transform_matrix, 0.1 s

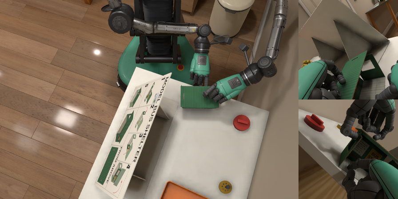R 395 192 -17, 40 -3 -92, 91 -6 40, 0, tips 33 78 95, 29 110 121, 5 41 64, -10 38 59, -22 38 54. L 470 214 71, 10 -40 -91, -44 81 -40, 28, tips 17 -17 106, 16 -77 107, 6 -44 74, -10 -40 66, -21 -39 59. Base. Camera 820 31 1049, -31 -5 -95, -3 100 -5
right matrix: 0.065 0.914 0.401 0.395 0.998 -0.060 -0.025 0.192 0.001 0.401 -0.916 -0.017; gripper: 0.000; thumb: 0.033 0.078 0.095; index: 0.029 0.110 0.121; middle: 0.005 0.041 0.064; ring: -0.010 0.038 0.059; little: -0.022 0.038 0.054
left matrix: -0.893 -0.437 0.103 0.470 -0.440 0.805 -0.398 0.214 0.091 -0.401 -0.912 0.071; gripper: 0.028; thumb: 0.017 -0.017 0.106; index: 0.016 -0.077 0.107; middle: 0.006 -0.044 0.074; ring: -0.010 -0.040 0.066; little: -0.021 -0.039 0.059
base: 0.000 0.000 0.000

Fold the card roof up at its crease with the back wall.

right matrix: 0.067 0.921 0.384 0.395 0.998 -0.059 -0.032 0.191 -0.006 0.385 -0.923 -0.021; index: 0.028 0.101 0.124; ring: -0.010 0.037 0.059; little: -0.022 0.037 0.055
left matrix: -0.896 -0.432 0.106 0.476 -0.444 0.851 -0.282 0.225 0.032 -0.299 -0.954 0.079; gripper: 0.027; thumb: 0.016 -0.017 0.107; index: 0.016 -0.076 0.108; ring: -0.010 -0.040 0.065
